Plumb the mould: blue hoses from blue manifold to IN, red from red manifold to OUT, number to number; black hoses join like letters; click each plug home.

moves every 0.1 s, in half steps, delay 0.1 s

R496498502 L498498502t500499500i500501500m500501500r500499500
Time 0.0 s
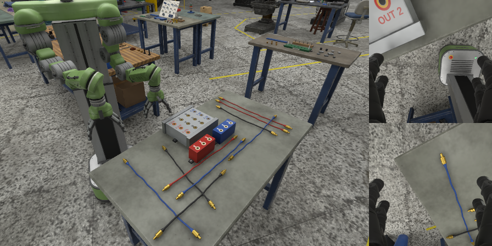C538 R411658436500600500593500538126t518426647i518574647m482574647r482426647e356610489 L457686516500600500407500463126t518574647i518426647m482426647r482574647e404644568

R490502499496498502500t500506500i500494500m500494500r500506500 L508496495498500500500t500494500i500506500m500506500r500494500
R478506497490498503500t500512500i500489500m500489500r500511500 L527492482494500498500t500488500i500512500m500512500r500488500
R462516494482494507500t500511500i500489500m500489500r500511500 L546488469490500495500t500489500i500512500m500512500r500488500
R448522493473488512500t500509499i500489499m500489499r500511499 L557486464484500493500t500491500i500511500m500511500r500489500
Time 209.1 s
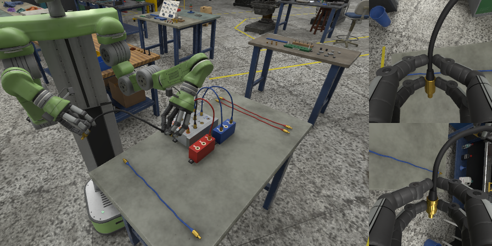C538 R413624399572569492560433457001t518497643i518514647m482515646r482489645e342641442 L486626397457574449436514575003t519509646i518490647m482487646r482513645e459610475

hold
hold
hold
hold
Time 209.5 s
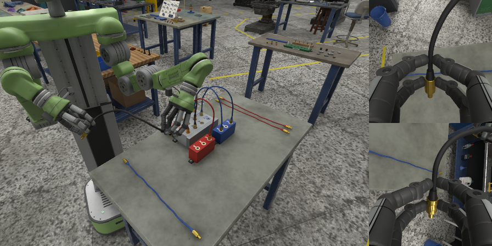C538 R413624399572569493560433457001t518497643i518514647m482515646r482489645e342641442 L486626397457574449435514575003t519509646i518490647m482487646r482513645e459611475

R496500502
hold
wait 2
B499502500
Ri500441440 B497507500
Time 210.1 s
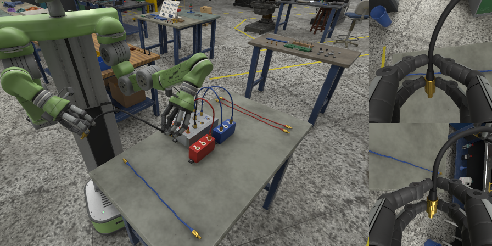C538 R413624399572569493560433457001t519497643i518514647m482515646r482489645e342641443 L486626397457574449435514575003t519509646i518490647m482487646r482513645e459611475

B495513500
B492520500
B489527501
B486534501
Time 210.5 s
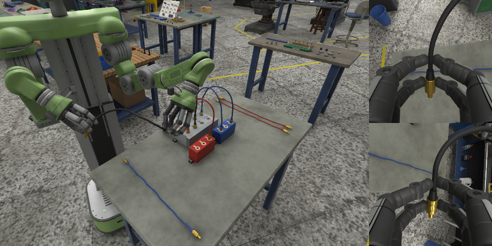C538 R415624402572569493560433457001t519497643i518514647m482515646r482489645e345641447 L488626400457575449435514575003t519509646i518490647m482487646r482513645e462611479

B484540500
B482546500
B480551500
B479554501
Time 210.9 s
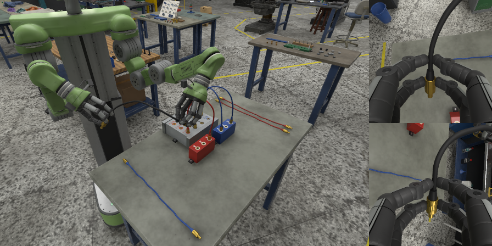C538 R429624418572569493560433457001t519497643i518514647m482515646r482489645e360641464 L502626416457574449435514575003t519509646i518490647m482487646r482513645e477611497

B477558501
Rt500539467 B476561501
B474564500
B474565501
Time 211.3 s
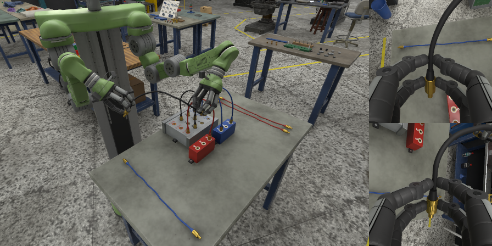C538 R444624435572569493560433457001t519497643i518514647m482515646r482489645e373641479 L517626433457574449435514575003t519509646i518490647m482487646r482513645e490611512

B473566501
B474566501
B474565500
B475564500
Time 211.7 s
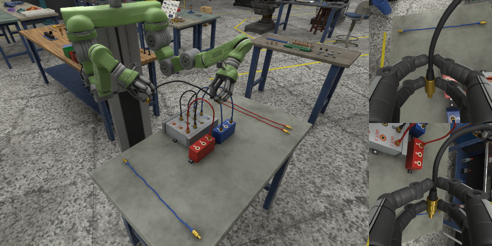C538 R463624458572569493561433457001t519497643i518514647m482515646r482489645e392641502 L536626457457574448435514575003t519509646i518490647m482487646r482513645e509611535

B476561501
B477558501
B478554501
B480550500
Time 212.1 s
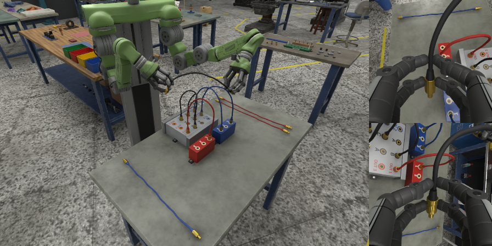C538 R482624479572569493561433457001t519497643i518514647m482515646r482489645e410641522 L554626478457574448435514574003t519509646i518490647m482487646r482513645e527611556

B482544500
B485539500
B487533501
B490527500
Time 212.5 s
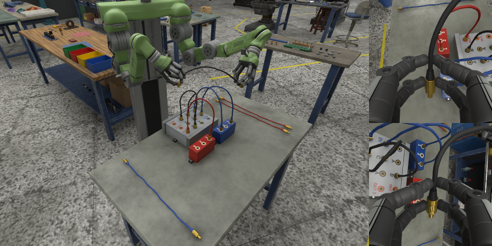C538 R495624495572569493561433457001t519497643i518514647m482515646r482489645e423641538 L567626494457574448435514574003t519509646i518490647m482487646r482513645e540611572

B492519500
B495512500
B497506500
hold
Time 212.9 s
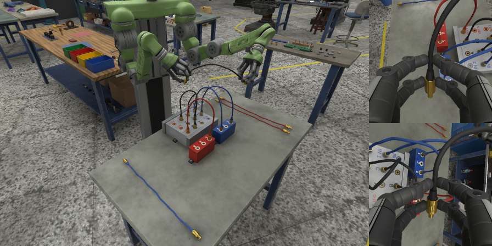C538 R501624503572569493561433457001t519497643i518514647m482515646r482489645e429641545 L574626501457574448435514574003t519509646i518490647m482487646r482513645e546611579

hold
hold
hold
hold
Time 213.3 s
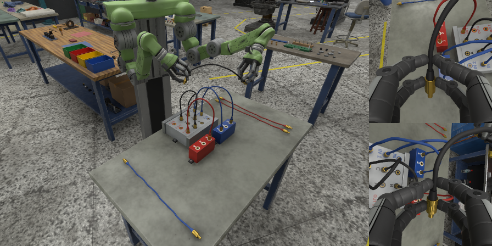C538 R500624502572569493561433457001t519497643i518514647m482515646r482489645e429641546 L573626501457574448435514575003t519509646i518490647m482487646r482513645e546611579

hold
hold
hold
hold
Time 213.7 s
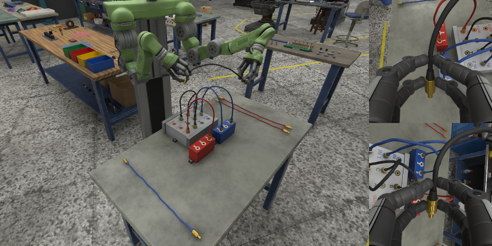C538 R501624503572569493561433457001t519497643i518514647m482515646r482489645e429641546 L574626502457574448435514574003t519509646i518490647m482487646r482513645e546611579

R496514500504500498500 L485514511494500506500
R496526500510502499500 L476532525487500513500
R494528500520502495500 L473542546476500526500
R492518499530504494500 L476540565467498538500
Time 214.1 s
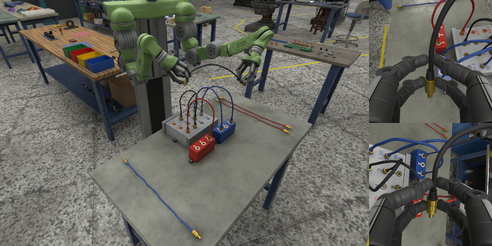C538 R501627502572569495560434455001t519497643i518514647m482515646r482489645e429643547 L571629503454570445434515574003t519509646i518490647m482487646r482513645e544616583

R488512495543506491500 L477542579461496548500
R485508491551508489500 L473542582459494551500
R479512487557508486500e483498483 L465546580461494552500
R473518486561506482500e481510483 L455552571465496548500
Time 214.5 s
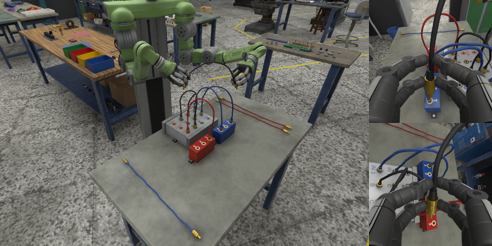C538 R499630502577563514554450432001t519497643i518514647m482515646r482489645e425642544 L565638520439532427426512567003t519509646i518490647m482487646r482513645e534635602

R469534484564504478500 L446560553473502540500
R469550482564504476500 L438566532480508533500
R473574484558502476500 L432572504486516523500
R479594487552498473500 L431578479493522516500
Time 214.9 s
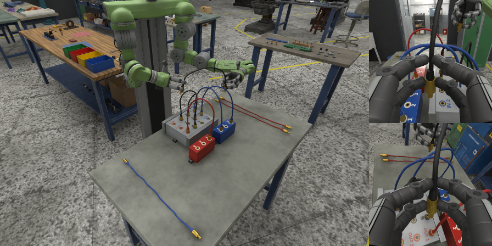C538 R494638499585539535546478414001t519497643i518514647m482515646r482489645e420647544 L554650529434502425425504566003t519509646i518490646m482487646r482513645e525645607

R487608489544496475500 L437576458499528508500
R495614492536496476500 L444574444504530502500
R504614498525496480500 L448570434504530498500
R512610503519496483500 L448568432504528496500
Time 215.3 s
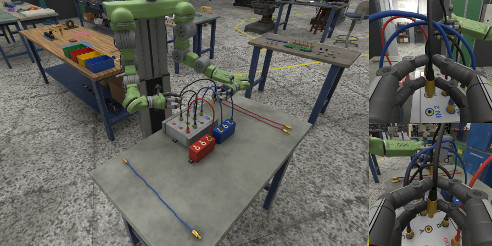C538 R492656497588514545546495411001t519497643i518514647m482515646r482489645e419654544 L542664521422497438438501578003t519509646i518490646m482487646r482513645e528648601

R525594512511498487500 L446560438504522496500
R537578518507498492500e508514497 L445552446502514496500e507518450
R542552525 L446538460502506498500
R540528525500500500500 L454524475
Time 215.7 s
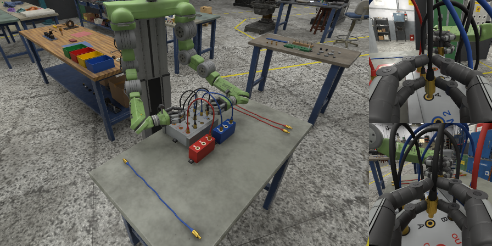C538 R497677499588500548548500412001t519497643i518514647m482515646r482489645e421659542 L532677508412499452452500588003t519509646i518490646m482487646r482513645e533650588

R525510516 L471508488
L488502497
L498498500
hold
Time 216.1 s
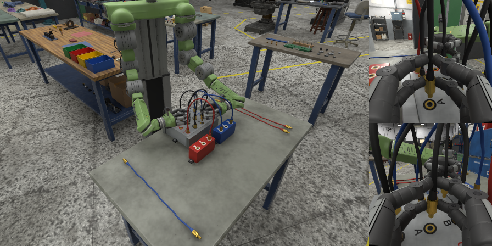C538 R502680502588500548548500412001t519497643i518514647m482515646r482489645e422660542 L525680504412500452452500588003t519509646i518490646m482487646r482513645e530652586

hold
hold
hold
R498496502
hold
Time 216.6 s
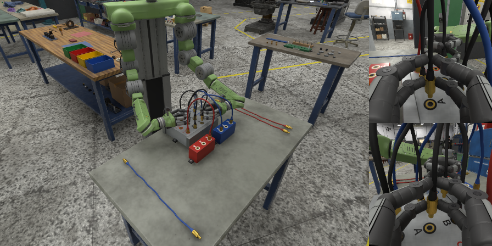C538 R502681501588500548548500412001t519497643i518514647m482515646r482489645e422660542 L525680504412500452452499588003t519509646i518490646m482487646r482513645e530652586

hold
hold
R493514508488500501500 L498508504496500498500
R491526511480500501500 L498518506494500498500
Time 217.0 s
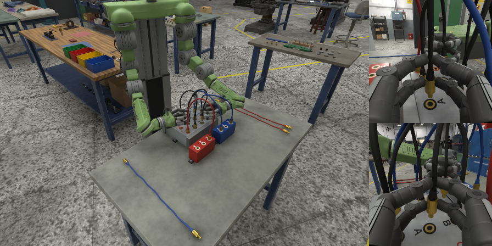C538 R502681502588501548548498412001t519497643i518514647m482515646r482489645e422660543 L525681504412500452452500588003t519509646i518490646m482487646r482513645e530652586

R491526509484500501500 L498518506
R496516504 L498514502
R498516502498500500500 L498516502
R500516502 L498516500
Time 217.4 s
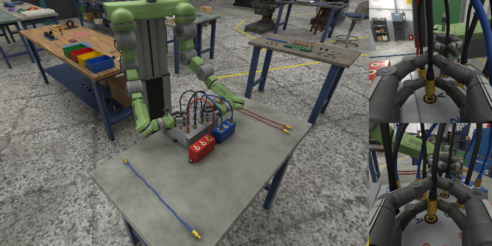C538 R501686503588505547548491412001t519497643i518514647m482515646r482489645e422661544 L525684505412499452452502588003t519509646i518490646m482487646r482513645e531653586

R500514502 L498516502
R498514502 L498514502
R498516502 L498514502
hold
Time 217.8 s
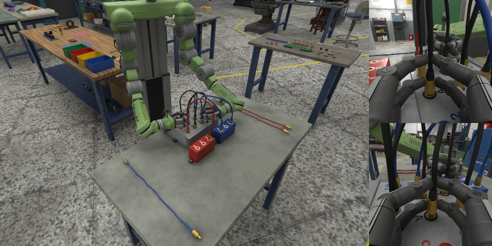C538 R501687503588504547547490412001t519497643i518514647m482515646r482489645e422662543 L525687505412499452452503588003t519509646i518490646m482487646r482513645e532654585

hold
hold
R498500502
R500486504
R502486504
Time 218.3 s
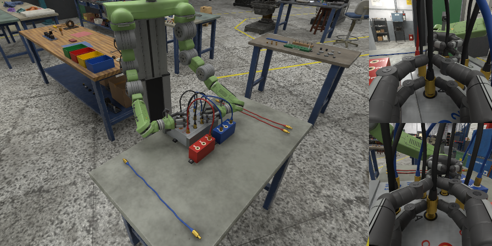C538 R501687503588505547548491413001t519497643i518514647m482515646r482489645e422662543 L525687504412499452452503588003t519509646i518490646m482487646r482513645e532654584

R506494504
R504506504
R502514502
R498518500
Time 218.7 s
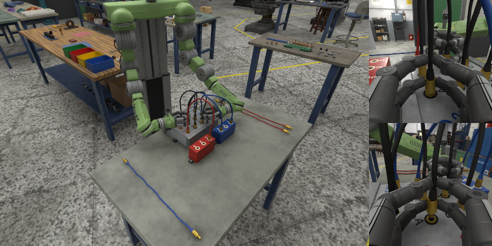C538 R502686503588505547548491413001t519497643i518514647m482515646r482489645e422662544 L525687504412499452452502588003t519509646i518490646m482487645r482513645e532654585

R498518500
R500516504
R500510504i500441441
hold
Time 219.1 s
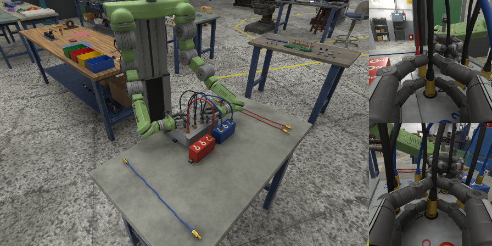C538 R502689503588505547547491412001t519497643i518514647m482515646r482489645e422662543 L525687504412499452452502588003t519509646i518490646m482487645r482513645e532654585

hold
R502514502500500502500 L498516500500500498500
R502524502500500504500 L498524500500500496500
R502534502500500506500 L496534500502502496500m500554447r500445447
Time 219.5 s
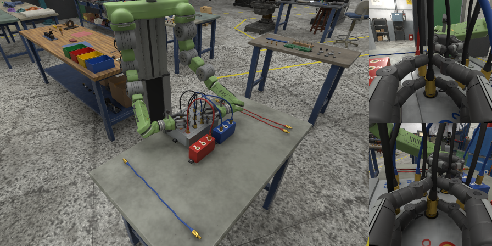C538 R502689503588505547547490412001t519497643i518514647m482515646r482489645e423662542 L525687504412499452452503588003t519509646i518490646m482487645r482513645e533654584

R504540500500498506500 L498540498504502496500
R506536498 L498534496
L498532496
hold
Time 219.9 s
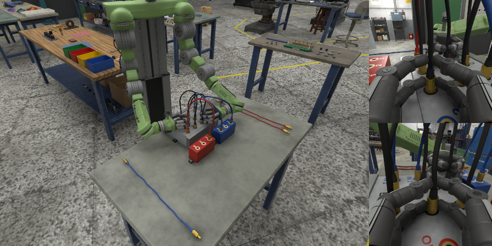C538 R502691503588506547548489413001t519497643i518514647m482515646r482489644e423662541 L525689505412501452452504588003t519509646i518490646m482487645r482513645e534654583

R504528498 L498530496
R502516500504500502500 L498516500504500500500m500554448
R500502502504500500500 L498502502502500502500
R500496502 L498498502
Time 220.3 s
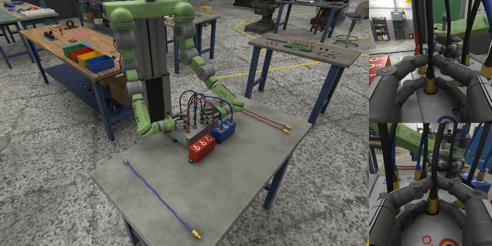C538 R502691503588506547547490412001t519497643i518514647m482515646r482489644e423663542 L525689505412501452452504587003t519509646i518490646m482487645r482513645e533654584

R498494502502498498500 L498494502500502502500
R498492502
hold
hold
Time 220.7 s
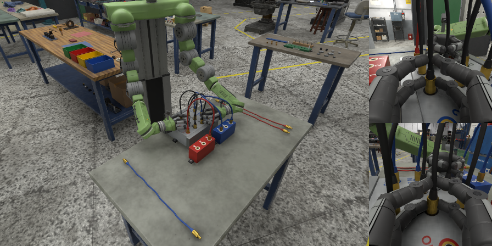C538 R502691503588505548548492413001t519497643i518514647m482515646r482489644e422663543 L525689504412500453453503588003t519509646i518490647m482488645r482513645e532654584

Rt499535473i500444449m500447454r500548457 Lt499459468i500553450m500551456r500449455
R498494502t499512492i500466479m500468482r500526484 L500494502t499482487i500530479m500529482r500471482
R496494502t499480503i500505498m500505499r500491501 Lt499514499i500491498m500493499r500507499
R492494499t499469503i500521499m500519500r500476502 L504494506t499526500i500475500m500478501r500521501
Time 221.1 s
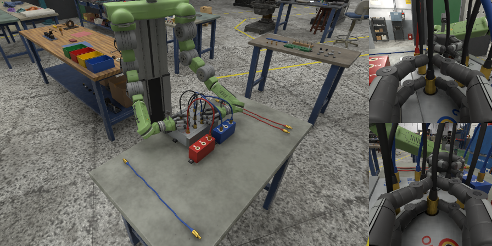C538 R502690503588505548548491413003t519495643i518514647m482515646r482488645e422663543 L525688504412500453453503588003t519510646i518490646m482488645r482514646e532654584

R478492493t499466503i500526499m500523500r500474501 L517492515t499529501i500470501m500474501r500524501
R461494485t500481501r500475501 L532494524t500518501i500477502m500479502
R450488473496500502500t500495500i500508500m500508500r500477500 L548486533500498498500t500505500i500492500m500492500r500508500
R448476461492500501500t500502500m500501500r500488500 L557472542502496496500t500499500m500499500r500501500e519492523
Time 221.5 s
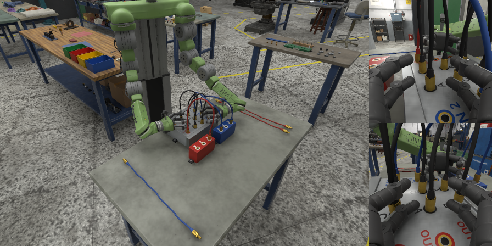C538 R498689501588505548548491413056t518463646i518535646m482535646r482469646e421662541 L529687507412500452452503588055t518537646i518465646m482466646r482535646e534653585

R461456447482502501500i500498500r500501500 L557452552505490492500t500498500r500498500
R476442438472502500500r500507501 L550432557505486488500
R484432433464502502500m500499501 L542418561507484484500
R486430433462502503500 L534412558507484482500
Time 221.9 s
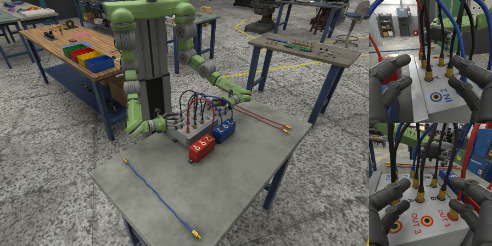C538 R490681490588511546547480414055t518465646i518536646m482536646r482461646e419658536 L541678516416506446446503584055t518535646i518464646m482464646r482536646e534651594

R488430433462504505500r500502500 L527406552507484482500
R490432433459504507500i500500501 L521402547509484483500
R490432433457504509500 L513398539509484483500
R488432433457502509500 L504394532509486485500
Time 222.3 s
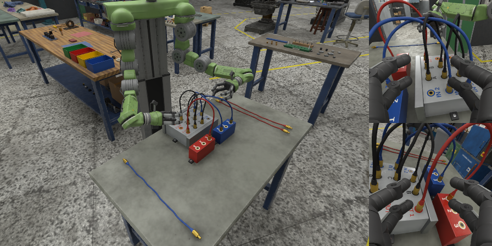C538 R488667475588526539547459422055t518465646i518535646m482535647r482465647e420651527 L548660527425520437437506577055t518535646i518464646m482464646r482535646e527645604

R488436437459502513500 L492392526507488484500
R488440437459504515500 L481392517507490484500
R490444441461504517500 L467394508507492486500
R492450443463504520500 L456398499505494488500
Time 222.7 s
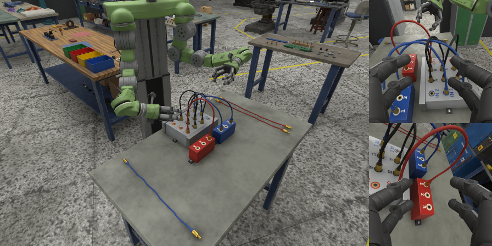C538 R486653459585545526551440438055t518465646i518535647m482535647r482465647e421640517 L547635532436534431430510570055t518535646i518464646m482464646r482535646e521639608

R494456445464502522500 L445406490503498490500
R493464447468502522500 L435414484500500494500
R493470451472502524500 L425426481496502496500
R495476456474502524500 L415436478494504498500
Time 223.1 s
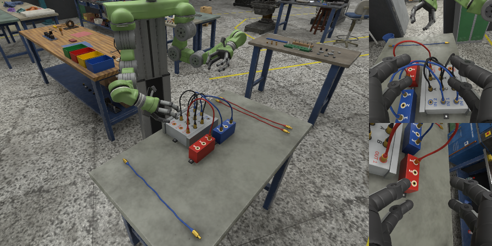C538 R484645447577562512560435453055t518465646i518535647m482535647r482465647e423632510 L535617529440540430429513569055t518535646i518464646m482464646r482535646e520639605

R497480460478500525500 L409448476492506499500
R496482464482500525500 L403460476488506503500
R496486468484500525500 L399474479486506505500
R498490472486500525500 L397486483484506507500
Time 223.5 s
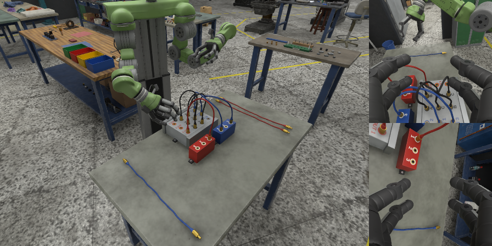C538 R484642439567574503570439462055t518465646i518535647m482535647r482465647e426626506 L518607524438537430431517570055t518535646i518464646m482464646r482535646e517640603

R498490474488498525500 L396500489479508509500
R497490478490498525500 L396512495477508511500
R497488480490498523500 L399526505475506514500
R495488482493500522500 L403536514473506516500
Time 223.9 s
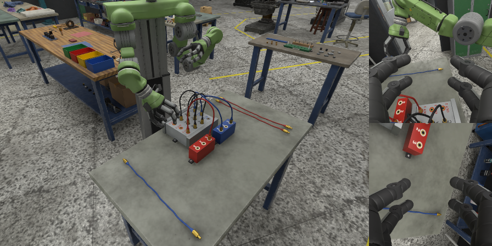C538 R483641432552585498580450467055t518465646i518535647m482535647r482465647e431618502 L496606521434524429433523571055t518535646i518464646m482464646r482535646e508649607

R493486486493500522500 L406548526473504516500
R493484488495500520500 L411556536473502516500
R491480489495500518500 L419562549471500516500
R489476489495500514500 L424564557471500516500
